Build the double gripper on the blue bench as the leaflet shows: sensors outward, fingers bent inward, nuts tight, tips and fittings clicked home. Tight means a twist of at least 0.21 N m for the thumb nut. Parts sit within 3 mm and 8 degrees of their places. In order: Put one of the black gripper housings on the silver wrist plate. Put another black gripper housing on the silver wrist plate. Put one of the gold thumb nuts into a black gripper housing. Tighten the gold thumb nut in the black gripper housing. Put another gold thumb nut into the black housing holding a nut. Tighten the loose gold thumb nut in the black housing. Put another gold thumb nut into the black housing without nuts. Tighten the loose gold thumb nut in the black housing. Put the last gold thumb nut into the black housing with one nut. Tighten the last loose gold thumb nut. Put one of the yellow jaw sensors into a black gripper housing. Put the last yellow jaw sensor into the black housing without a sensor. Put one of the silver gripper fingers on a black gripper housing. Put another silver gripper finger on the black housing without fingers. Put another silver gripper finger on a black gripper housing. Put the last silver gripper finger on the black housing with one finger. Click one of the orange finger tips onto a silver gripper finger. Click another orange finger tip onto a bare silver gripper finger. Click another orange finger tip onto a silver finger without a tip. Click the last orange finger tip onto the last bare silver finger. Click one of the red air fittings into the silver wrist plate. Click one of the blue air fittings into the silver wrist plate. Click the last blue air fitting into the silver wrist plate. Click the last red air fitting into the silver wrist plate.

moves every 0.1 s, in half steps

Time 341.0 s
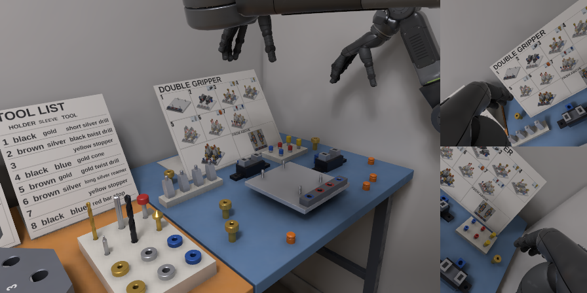C521 R594543483500600500430500572096t515488623i521606624m504606625r487607622l472604602e646558441 L518518444500600500570500429096t515512623i521394624m504394625r487393622l472396602e501488356

R500498497 L500498497
L502498499
L506500501502500496500
L515504503504498489500
L524510506506498479500e500508500
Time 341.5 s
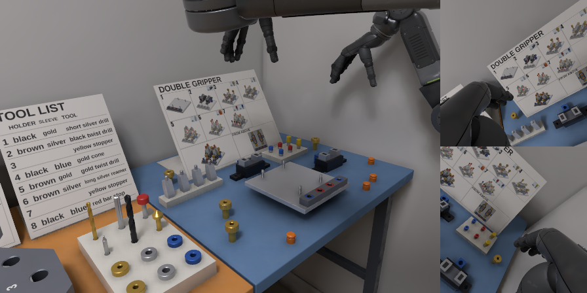C521 R594543483500600500430500572096t515488623i521606624m504606625r487607622l472604602e646558441 L520519444505600501570498429096t515512623i521394624m504394625r487393622l472396602e501489356

L535512510507496471500e500512497
L541514512509494461500e499518496
L552512516512492451500e499520496
L559512521512490443500e500528497
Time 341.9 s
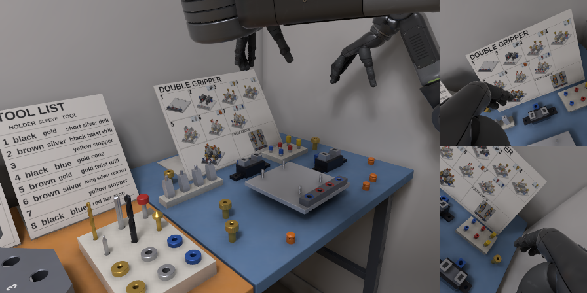C521 R594543483500600500430500572096t515488623i521606624m504606625r487607622l472604602e646558440 L530522448532594508570482431096t515512623i521394624m504394625r487393622l472396602e501492356

L566502523512486433500e502528499
L573492525511482423500e502534496
L571480526512478414500e502540493
L568466529510472406500e502544490
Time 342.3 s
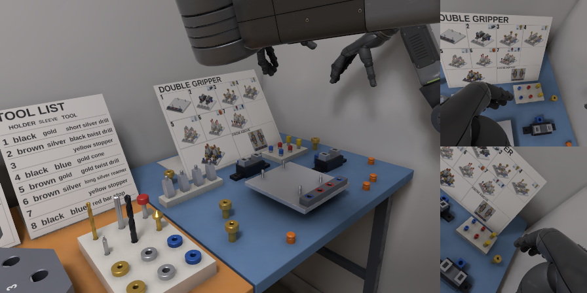C521 R594543483500600500430500572096t515488623i521606624m504606625r487607622l472604602e646558440 L545519454573564522561452437096t515512623i521394624m504394625r487393622l472396602e501498356

L557450531507468396500e504542492
L541436534500464388500e505544491
L517424536497460380500e507548489
L488416539492456371500e508550488
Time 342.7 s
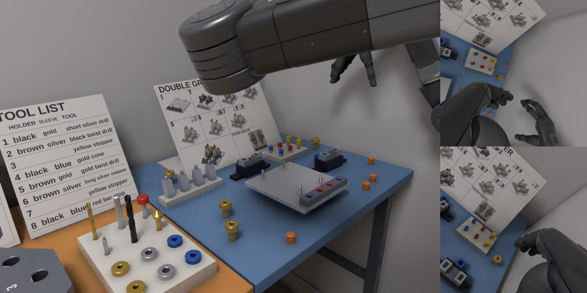C521 R594543483500600500430500572096t515488623i521606624m504606625r487607622l472604602e645558441 L553504462590498544523417449096t515512623i521394624m504394625r487393622l472396602e502507354

L455416540488454364500e510554484
L420424538485454359500e512554483
L385442533482454353500e513554481
L350464529479454346500e515556480
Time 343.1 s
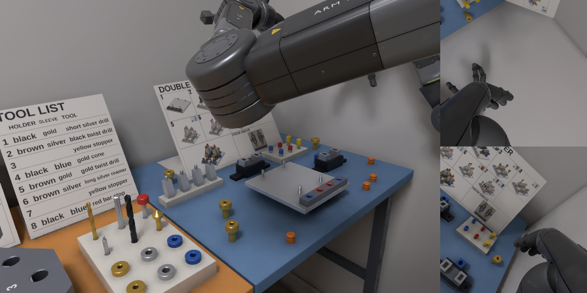C521 R594543483500600500430500572096t515488623i521606624m504606625r487607622l472604602e646558441 L533488471537438570455423455096t515512623i521394624m504394625r487393622l472396602e504517351

L326496522479454340500e517556480
L315530516483454345500e523556486
L320558512489448356500e530556499
L351574515492444384500
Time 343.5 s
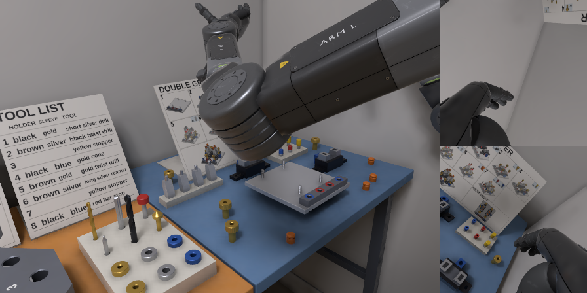C521 R594543483500600500430500572096t515488623i521606624m504606625r487607622l472604602e645558441 L499493475460448575422477442096t515512623i521394624m504394625r487393622l472396602e508527348

L392582520491442414500e549548537
L432582525483444442500e556540552
L468590524471450456500e560534559
L492598522462458461500e560526559
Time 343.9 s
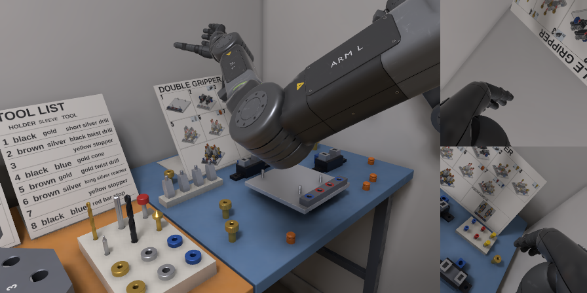C521 R594543483500600500430500572096t515488623i521606624m504606625r487607622l472604602e646558440 L481514479416489552447502415096t515512623i521394624m504394625r487393622l472396602e518535357

L506604513457466455500e554518556
L508606501459472441500e544504549
L506600485466472422500e525490539
L498586473479468406500e503474532
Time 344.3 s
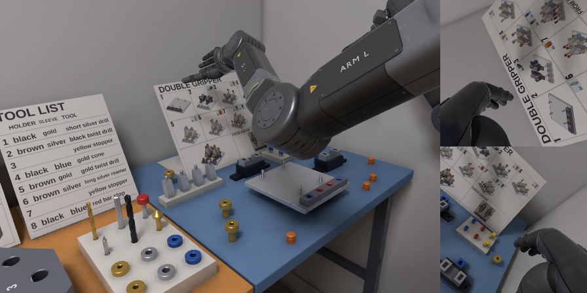C521 R594543483500600500430500572096t515488623i521606624m504606625r487607622l472604602e646558440 L482537478414539532465498406096t515512623i521394624m504394625r487393622l472396602e526536366

R500498497 L493562464491462401500e485466520
L492536462497458406500e477460514
L495516463499458418500e476460509
L500506466500460428500e477464506
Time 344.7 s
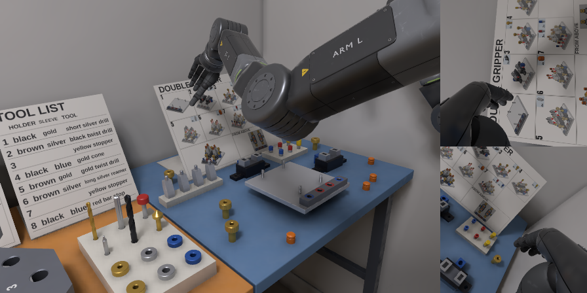C521 R594543483500600500430500572096t515488623i521606624m504606625r487607622l472604602e646558441 L482546471446584511495509401096t515512623i521394624m504394625r487393622l472396602e523529369

L504500468500462435500e478468502
L505494472500466443500e481470503
L505488475499470449500e484472503
L508488478500474456500e485476504
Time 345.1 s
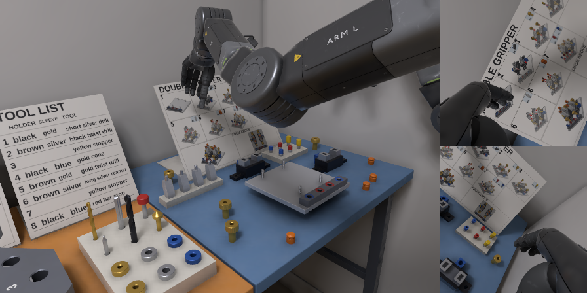C521 R594543483500600500430500572096t515488623i521606624m504606625r487607622l472604602e646558441 L484546465480598502520506402096t515512623i521394624m504394625r487393622l472396602e519524369

L509486482499478464500e488480502
L508488485498482473500e491482502
L505490488499486480500e494488502
L504492492498492486500e497490503
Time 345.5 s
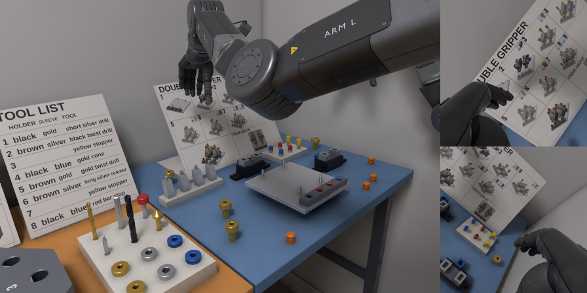C521 R594543483500600500430500572096t515488623i521606624m504606625r487607622l472604602e646558441 L486544463498600500532501405096t515512623i521394624m504394625r487393622l472396602e517521369

L501494494499496493500
hold
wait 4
L502498496
L503496495
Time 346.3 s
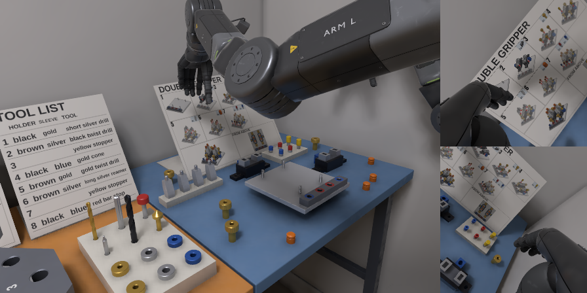C521 R594543483500600500430500572096t515488623i521606624m504606625r487607622l472604602e645558441 L486544463500600500533500406096t515512623i521394624m504394625r487393622l472396602e517520369

hold
hold
L500498497
hold
B501503497
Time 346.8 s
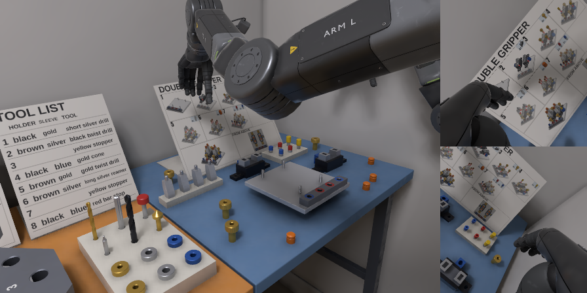C521 R594543483500600500430500572096t515488623i521606624m504606625r487607622l472604602e645558441 L487544462500600500533500406096t515512623i521394624m504394625r487393622l472396602e517520369

B503513486
B508527471
B513541455
B516551445
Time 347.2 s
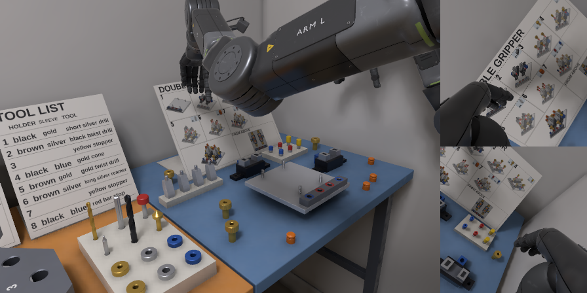C521 R596543480499600500436500577096t515488623i521606624m504606625r487607622l472604602e642558434 L487543468499600500526500403096t515512623i521394624m504394625r487393622l472396602e509520372

B517556440
B518556440
B516550444
B512538456
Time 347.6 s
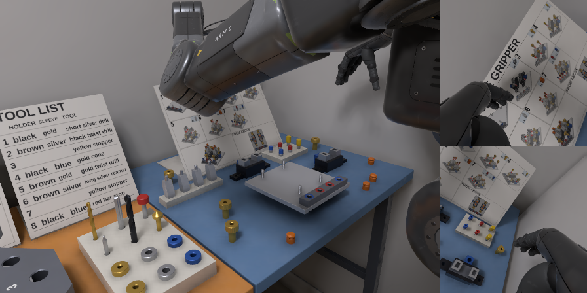C521 R593542471500600500451500587096t515488623i521606624m504606625r487607622l472604602e634558419 L483544478500600500508500400096t515512623i521394624m504394625r487393622l472396602e492520380

B508526471
B504511488
hold
hold
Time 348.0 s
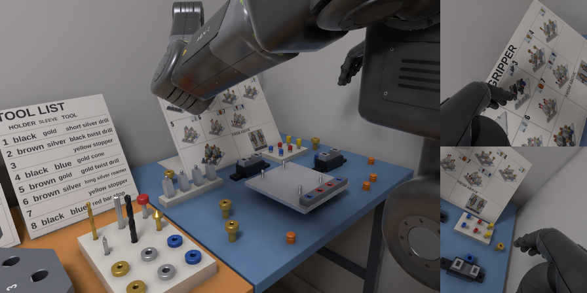C521 R594543470500600500454500589096t515488623i521606624m504606625r487607622l472604602e631558414 L485544481500600500504500400096t515512623i521394624m504394625r487393622l472396602e487520383

hold
hold
hold
hold
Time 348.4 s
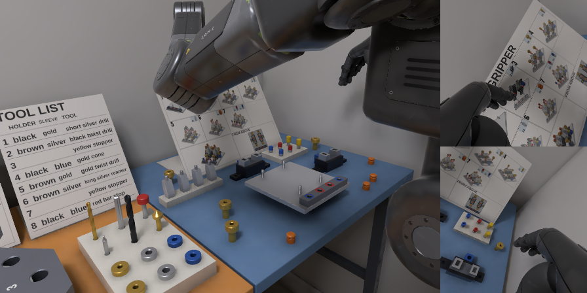C521 R594543470500600500454500589096t515488623i521606624m504606625r487607622l472604602e631558415 L485544481500600500505500400096t515512623i521394624m504394625r487393622l472396602e487520383

hold
hold
hold
hold
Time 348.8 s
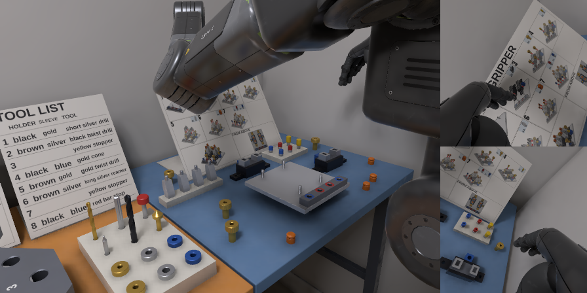C521 R594543470500600500454500589096t515488623i521606624m504606625r487607622l472604602e631558414 L485544481500600500504500400096t515512623i521394624m504394625r487393622l472396602e487520383

R496504498500492500500t500503501i500497501m500497500r500497500l500498501
R494512499500482500500t500504501i500495501m500495500r500495500l500497502e527500498
R490526500500466500500t500505501m500495500r500495500e556496498
R487536503500452500500t500505500i500496500m500495500r500495500e580490499
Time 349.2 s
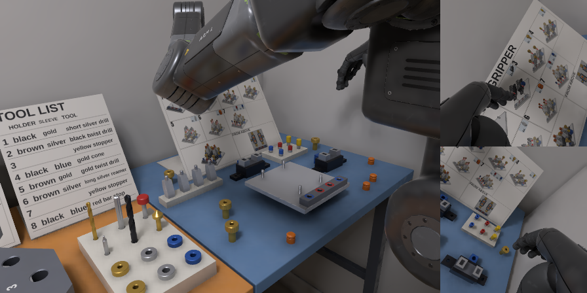C521 R592546470500600500440500580093t515493624i521600625m504601625r488601622l472602604e636558414 L485544481500600500504500400096t515512623i521394624m504394625r487393622l472396602e487520383

R483550504500436500500t500510502i500495501m500498500r500497500l500497502e589482501
R481558505501426502500t500501500i500499500m500498500l500499501e572482502
R478564505500420503500l500498501e542486504
R475564505500420503500t500497499e516488510
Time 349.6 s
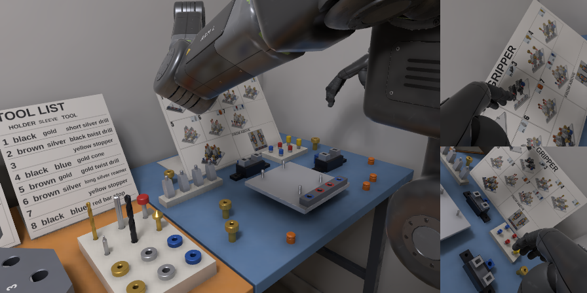C521 R589558472500600500409500542088t515496625i521598625m504599625r488599622l472598606e649555415 L485544481500600500504500400096t515512623i521394624m504394625r487393622l472396602e487521383

R475566505501418502500e501486520
R475566505501420502500e492484528
R475566505501420502500e480482535
R477566506500420500500e471478540
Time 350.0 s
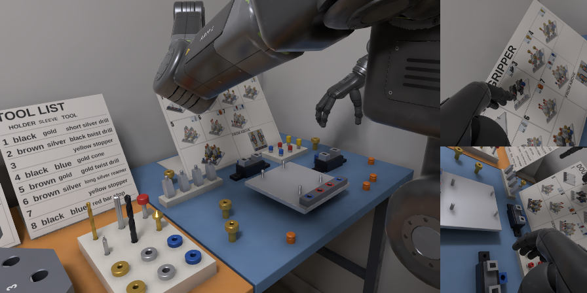C521 R584572473500600500401500488088t515495624i521599625m504599625r488599622l472597606e648552420 L485544481500600500504500400096t515512623i521394624m504394625r487393622l472396602e487520383

R478566505500422500500e462478542
R478564505501428502500
R481558503501442502500
R487550500501456502500
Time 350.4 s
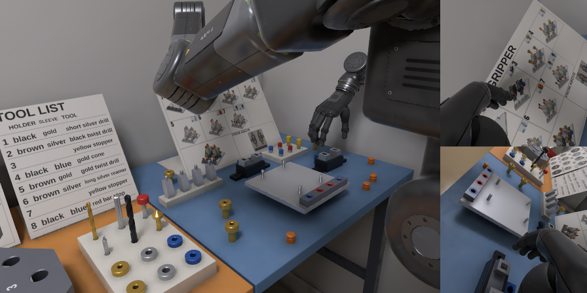C521 R580584474500600499416500446088t515495624i521599625m504599625r488599622l472597606e641548427 L485544481500600500504500400096t515512623i521394624m504394625r487393622l472396602e487521383

R494536499500476500500
R499526498
hold
R500504497
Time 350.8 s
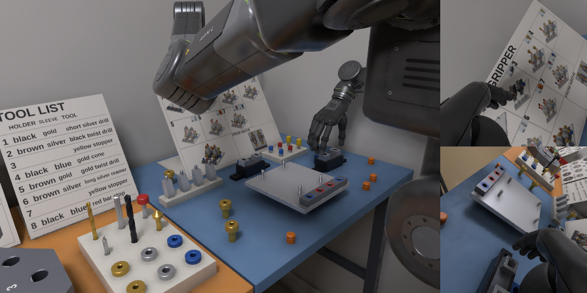C521 R580589475500600499420500440088t515495624i521599625m504599625r488599622l472597606e638547429 L485544481500600500504500400096t515512623i521394624m504394625r487393622l472396602e487521383

R499498498503500500500
hold
hold
R500504497
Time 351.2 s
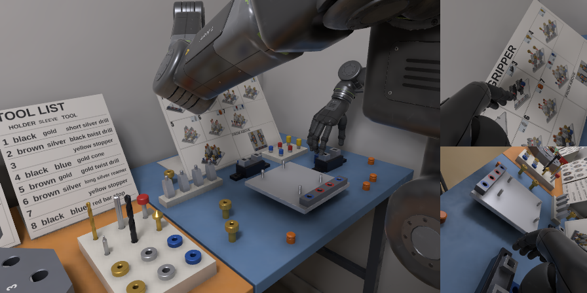C521 R580589475500600500420500440088t515495624i521599625m504599625r488599622l472597606e638547428 L485544481500600500504500400096t515512623i521394624m504394625r487393622l472396602e487521383

R500512497
R500518497
R500518497
R500516497
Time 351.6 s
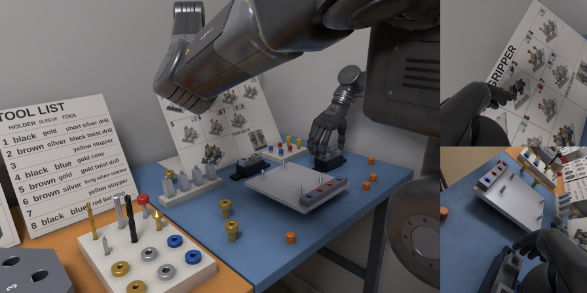C521 R580593475500600500420500440088t515495624i521599625m504599625r488599622l472597606e638548428 L485544481500600500504500400096t515512623i521394624m504394625r487393622l472396602e487521383

R500512497
hold
hold
hold
Rt500506500i500494500m500494500r500495500l500495502
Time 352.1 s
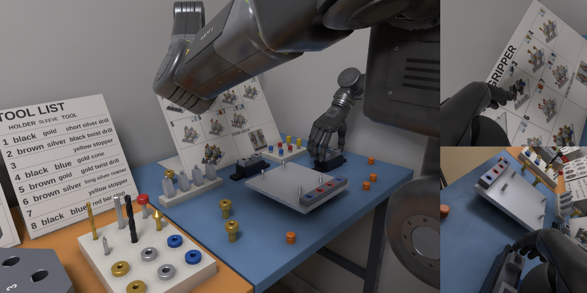C521 R580594475500600500420500440088t515496624i521598625m504598625r488599622l472597606e638548428 L485544481500600500504500400096t515512623i521394624m504394625r487393622l472396602e487521383

Rt500512500i500489500m500489500r500489500l500490503
Rt500512500i500489500m500488500r500488500l500488502
Rt500511500i500489500m500488500r500488500l500495500
Rt500511501i500496501m500499500r500497500l500502499
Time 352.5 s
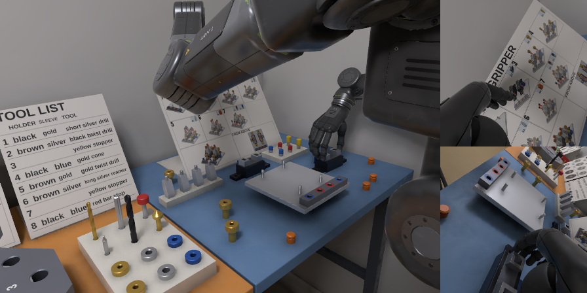C521 R580594475500600500420500440070t515504624i521589625m504588626r488584622l473585609e638548428 L485544481500600500504500400096t515512623i521394624m504394625r487393622l472396602e487521383

Rt501529497i499487500m500495499
Rt503546491i499479499m500490499
Rt503546490i499476498m500488498
R497498497t503546489i500472497m500484498r500498500l500498500
Rl500497500
hold
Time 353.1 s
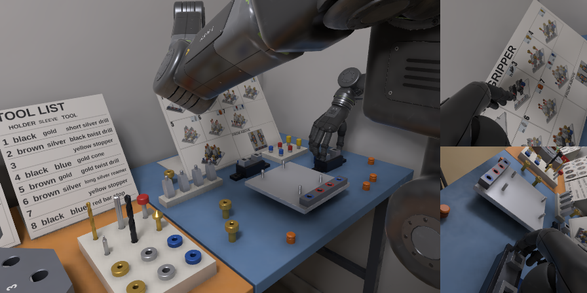C521 R580594475500600500420500440068t515508625i521590626m504590625r488584622l472586609e638548428 L485544481500600500504500400096t515512623i521394624m504394625r487393622l472396602e487521383

hold
hold
R500484497
R498468494500502500500
R490448488500514500500
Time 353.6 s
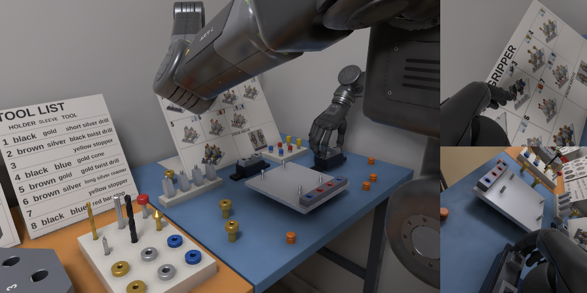C521 R580591474500600500419500441068t515508625i521590626m504590625r488584622l472585609e638548428 L485544481500600500504500400096t515512623i521394624m504394625r487393622l472396602e487521383

R478438477500530500500
R464434460500550500500
R454438447500566500500
R445446439500574500500e500546438
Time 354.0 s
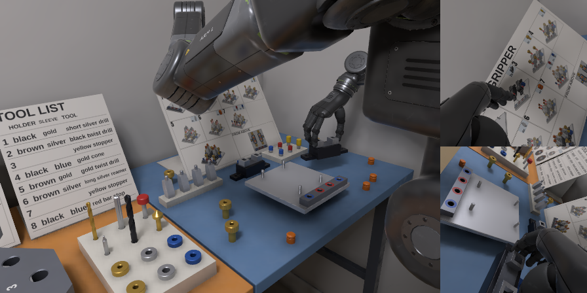C521 R573580467501600500404501473068t515508625i521590626m504590625r488584622l472585609e641552421 L485544481500600500504500400096t515512623i521394624m504394625r487393622l472396602e486521383

R445452439500578500500e486546433
R442458439500580500500
R443464438500578500500
R442468436500580500500
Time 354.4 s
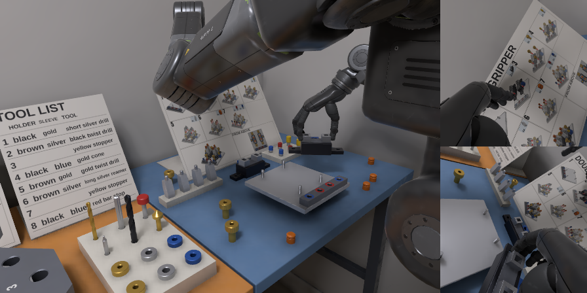C521 R562573455501600500403501525068t515508625i521590626m504590625r488584622l472585609e637561409 L485544481500600500504500400096t515512623i521394624m504394625r487393622l472396602e487520383

R443472438500580500500e448530444
R447480443500576500500e462516467
R451488447501568502500e477504491
R463502458503554500500e488500502
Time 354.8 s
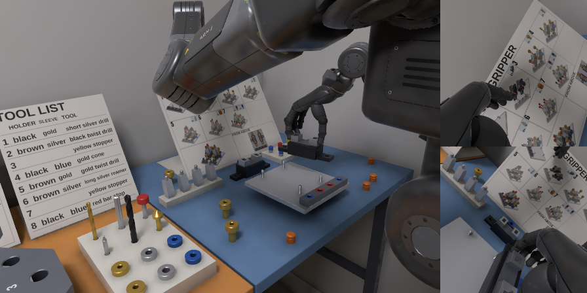C521 R552571444500600500427500568068t515508625i521590626m504590625r488584622l472585609e630565401 L485544481500600500504500400096t515512623i521394624m504394625r487393622l472396602e487520383

R474514472502536499500e495500504
R487522485500520500500e505498506
R496520493e515498508
R503512497e514498507
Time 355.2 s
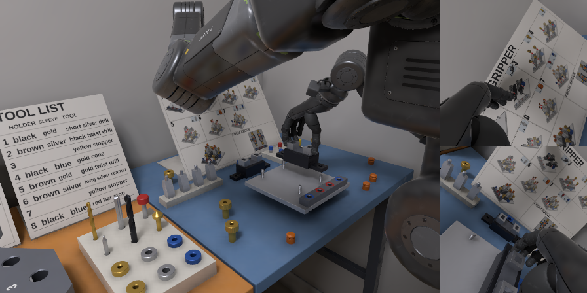C521 R549575442500600500436500577068t515508625i521590626m504590625r488584622l472585609e630564402 L485544481500600500504500400096t515512623i521394624m504394625r487393622l472396602e487520383

hold
R502496499t505545489i499472497
hold
hold
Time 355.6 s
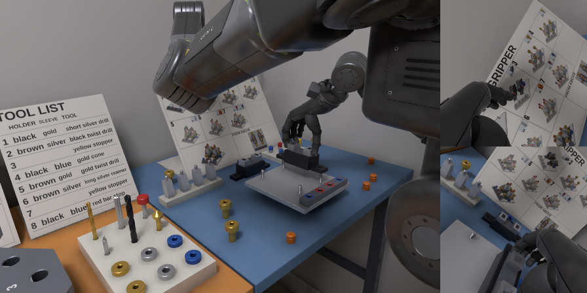C521 R549576442500600500436500577068t516508625i521590626m504590625r488584622l472585609e631564402 L485544481500600500504500400096t515512623i521394624m504394625r487393622l472396602e487520383

hold
hold
R500492497
hold
Rt502545489m501484498
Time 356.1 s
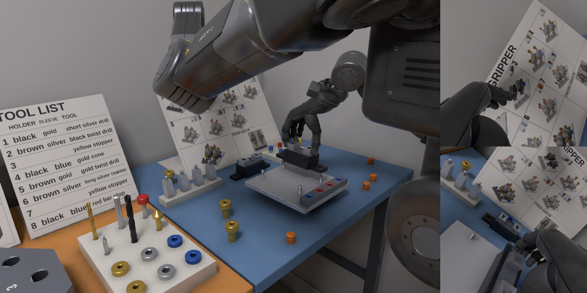C521 R549575442500600500436500577068t517508625i521590626m504590625r488584622l472585609e631564402 L485544481500600500504500400096t515512623i521394624m504394625r487393622l472396602e487520383

hold
hold
R502498499
R503502497500498497500
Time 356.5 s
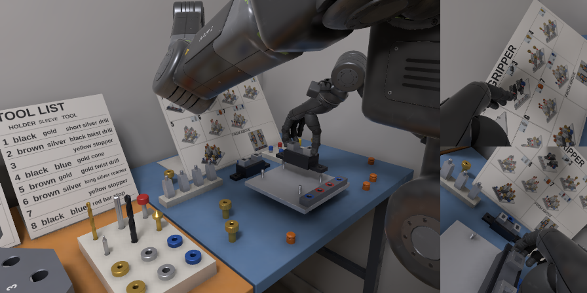C521 R549576442500600500436500577068t516508625i521590626m504590625r488584622l472585609e631564402 L485544481500600500504500400096t515512623i521394624m504394625r487393622l472396602e487520383

R504506499
R504508499502498496500
R503508497502498499500
R502508496
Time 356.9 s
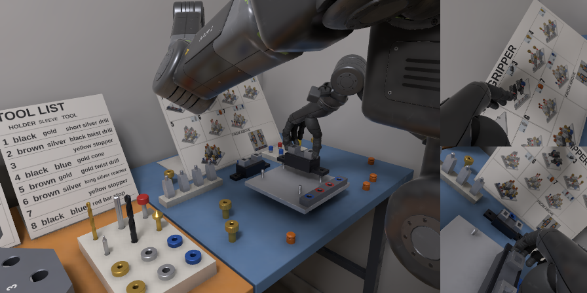C521 R550578442502600501435501576068t516508625i521590626m504590625r488584622l472585609e632564402 L485544481500600500504500400096t515512623i521394624m504394625r487393622l472396602e487520383

R500506497
R502506499
R502506499
R500506497
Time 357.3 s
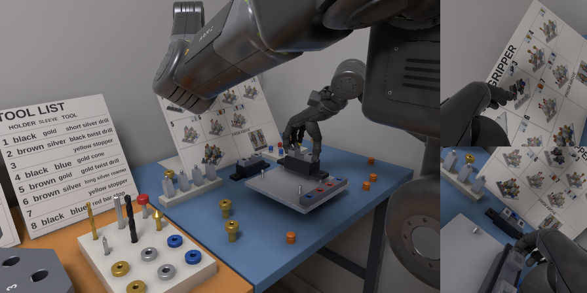C521 R550580442502600501435501576068t516508625i521590626m504590625r488584622l472585609e633565401 L485544481500600500504500400096t515512623i521394624m504394625r487393622l472396602e487520383

R500506497
R500506497
R502508499
R502508499t501545489
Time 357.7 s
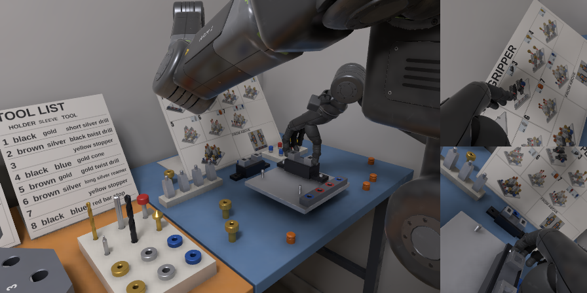C521 R550582442502600501435501576068t516508625i521590626m504590625r488584622l472585609e634565400 L485544481500600500504500400096t515512623i521394624m504394625r487393622l472396602e487520383

R502508499
R500506497
hold
hold
R502500499
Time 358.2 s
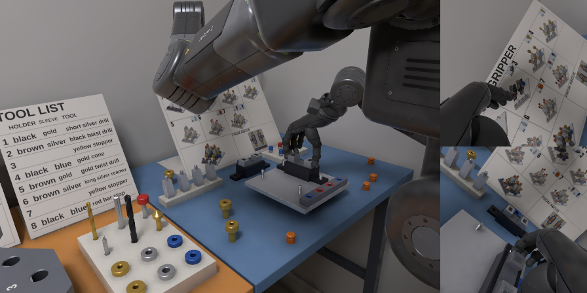C521 R550584442502600501435500576068t515508625i521590626m504590625r488584622l472585609e634565400 L485544481500600500504500400096t515512623i521394624m504394625r487393622l472396602e487520383

hold
hold
R502496499500500500500
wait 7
R502498499t501537493i500477499m500487499
Rt500514499i500491500m500495500
Rt500499500i500501500m500501500
Rt500499500i500501500m500501500r500502500l500502500
